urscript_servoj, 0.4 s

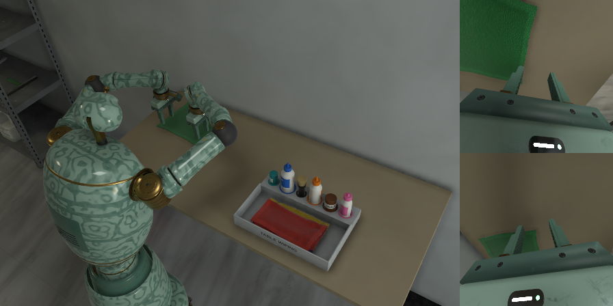R joints 125 24 -102 92 -105 103 -57, 544 -91 141, 1 1 -100, -100 0 -1, 50. L joints 114 27 -87 93 138 -120 16, 544 111 136, 0 1 -100, -100 1 0, 50. Torso joints 190. Base. Camera -477 -1096 1379, 55 46 -70, 58 -81 -8
servoj([2.1830, 0.4235, -1.7720, 1.6104, -1.8345, 1.8060, -0.9868]) # right
rq_move(140) # right
servoj([1.9916, 0.4748, -1.5240, 1.6253, 2.4146, -2.0870, 0.2870]) # left
rq_move(139) # left
set_torso([0.190])
set_base([0.000, 0.000, 0.0000])

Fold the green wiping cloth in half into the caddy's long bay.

servoj([2.1826, 0.4252, -1.7719, 1.6112, -1.8344, 1.8052, -0.9871]) # right
servoj([1.9919, 0.4732, -1.5246, 1.6245, 2.4147, -2.0873, 0.2877]) # left
set_base([0.022, 0.070, 0.0001])
